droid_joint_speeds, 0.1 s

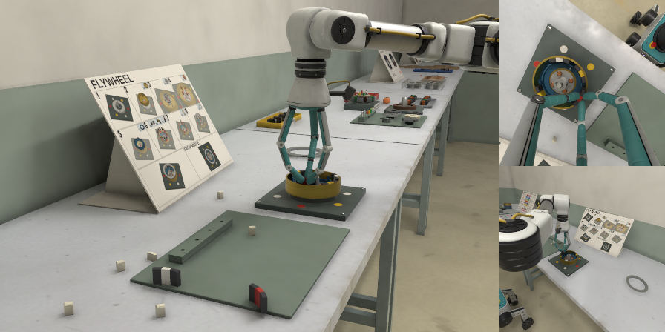R joints 85 72 -74 123 89 -96 -43, 510 -358 60, 1 0 -100, -5 100 -1, 7, tips 0 -11 199, 8 4 199, -8 4 198. Torso joints 258. Base. Camera 207 598 356, 39 -88 -26, -91 -41 0

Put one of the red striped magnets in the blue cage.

[0.00, 0.00, 0.00, 0.00, 0.00, 0.00, 0.00, 1.00, 0.000, 0.000, 0.000, 0.000, 0.000, 0.000, 0.000, 0.000, 0.000, 0.000, 0.000, 0.000, 0.00]
